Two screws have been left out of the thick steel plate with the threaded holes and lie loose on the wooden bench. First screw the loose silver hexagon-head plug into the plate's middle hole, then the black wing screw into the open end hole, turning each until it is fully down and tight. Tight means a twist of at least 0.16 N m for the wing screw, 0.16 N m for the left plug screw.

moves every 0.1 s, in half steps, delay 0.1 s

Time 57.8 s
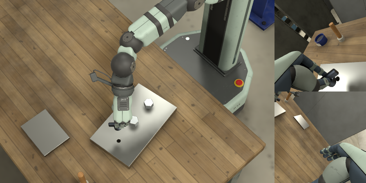C559 R468763522500600500423500436081t513490603i518589604m503590605r489590602e485714603 L479814408487599499488499599000t512471604i514456606m506462552r491464547e535754485

L502514488499492503500t503488496r500499499
L504504499
hold
L503496503498500501500
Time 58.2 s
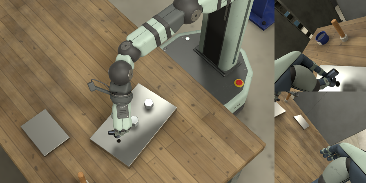C559 R468763522500600500423500436081t513490603i518589604m503590605r489590602e485714603 L478817405486599498483499599000t513471604i514456606m506462552r491463547e533765483

L503498503
hold
L504508500
L507524497
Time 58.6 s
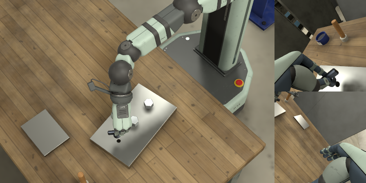C559 R468763522500600500423500436081t513490603i518589604m503590605r489590602e485714603 L478817405486599498483500599000t513471604i514456606m506462552r491463546e533765483

L507530497
L506524500
L505516502
L504510505
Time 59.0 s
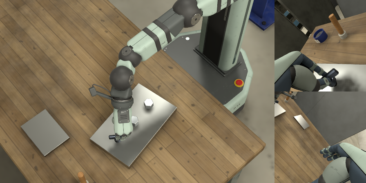C559 R468763522500600500423500436081t513490603i518589604m503590605r489590602e485714603 L478823404486599498483500599000t513471604i514456606m506462552r491463546e533769482

L504504505
hold
Li502510496
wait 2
L501500502500514494500
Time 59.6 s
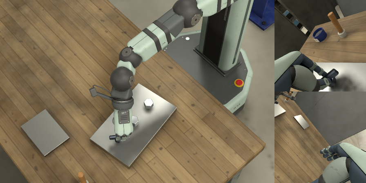C559 R468763523500600500423500436081t513490603i518589604m503590605r489590602e485714603 L479824404486599497483500599000t513472604i514457606m506462552r491463546e533769482

L500500500498530490500
L498500501496548484500
L497500503493562481500
L497500503488572481500
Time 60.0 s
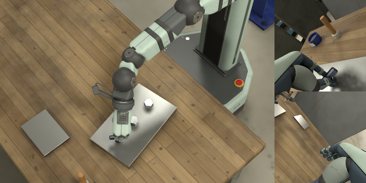C559 R468763523500600500423500436081t513490603i518589604m503590605r489590602e485714603 L478824404493600498505502600000t514472605i514456606m506462552r491463546e534765481

L498502505486578480500
L499502507483580479500
L499502507481580480500
L499504507478580483500
